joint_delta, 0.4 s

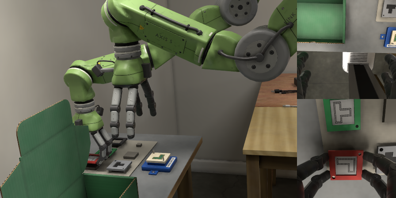R joints -23 30 27 23 151 95 -4, 580 10 37, 0 0 -100, -100 3 0, 54, tips 18 -35 146, 18 34 146, -18 33 147, -18 -36 147. L joints -5 -56 88 83 114 155 -152, 353 176 217, 0 0 -100, 0 -100 0, 126, tips 18 74 147, 18 -74 147, -18 -74 147, -18 74 147. Torso joints 820. Base. Camera 18 953 495, 35 -90 -26, -94 -33 -9

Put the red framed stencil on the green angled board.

R486216720692418677789484t500511498i500483497m500482496r500517497 B500500500
